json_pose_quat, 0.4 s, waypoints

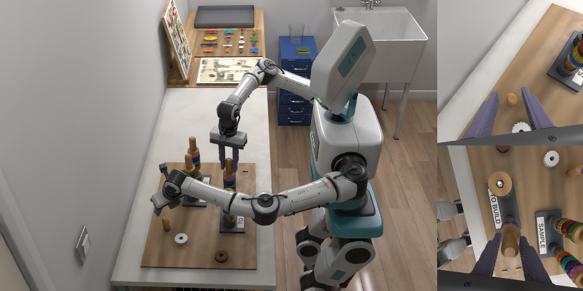R 461 41 217, 0 0 -100, 95 -32 0, 37. L 703 177 124, 31 -35 -88, -76 -65 -1, 47. Base. Camera 386 1319 1335, 7 -78 -62, -100 -6 -4
{"right": {"position": [0.461, 0.041, 0.217], "rotation": [0.001, 0.811, 0.584, 0.001], "gripper": 0.037}, "left": {"position": [0.703, 0.177, 0.124], "rotation": [0.099, 0.882, -0.405, 0.222], "gripper": 0.047}, "base": [0.000, 0.000, 0.000]}

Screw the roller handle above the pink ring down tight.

{"right": {"position": [0.461, 0.041, 0.216], "rotation": [0.000, 0.499, 0.866, 0.001]}, "left": {"position": [0.702, 0.177, 0.124]}}
